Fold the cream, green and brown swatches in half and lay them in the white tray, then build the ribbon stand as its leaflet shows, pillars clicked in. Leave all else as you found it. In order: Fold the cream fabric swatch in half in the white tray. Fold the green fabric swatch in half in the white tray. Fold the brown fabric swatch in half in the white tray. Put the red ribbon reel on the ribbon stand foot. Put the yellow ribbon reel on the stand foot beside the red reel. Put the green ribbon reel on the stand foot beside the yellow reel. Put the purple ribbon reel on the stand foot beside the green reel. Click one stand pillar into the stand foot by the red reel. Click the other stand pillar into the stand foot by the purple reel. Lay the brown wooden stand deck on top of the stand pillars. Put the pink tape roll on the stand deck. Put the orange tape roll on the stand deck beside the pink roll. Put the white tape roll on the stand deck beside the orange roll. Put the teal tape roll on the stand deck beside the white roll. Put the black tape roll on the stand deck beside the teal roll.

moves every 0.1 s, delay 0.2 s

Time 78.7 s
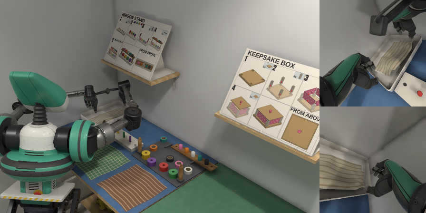C527 R444756762514598516472488595051t515514625i521580625m504580626r488579622l472584610e466722650 L403752726504599513525512404026t515474624i521432625m504433625r487432622l472430609e325714673

R502506495493497496500
R501505495493497496500
R500506495493497497500
R501506495494497497500
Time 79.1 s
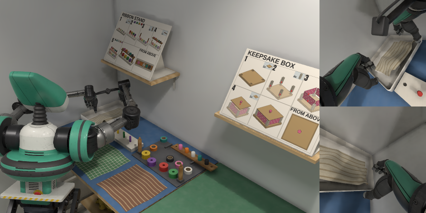C527 R445758759518598508467498594079t515500625i521594625m504594626r488594622l473593608e464722652 L403752726504599513525512404026t515474624i521432625m504433625r487432622l472430609e325714673

R502506496494497497500
R501506496494497497500
R501505496494497497500
R500503497496498497500
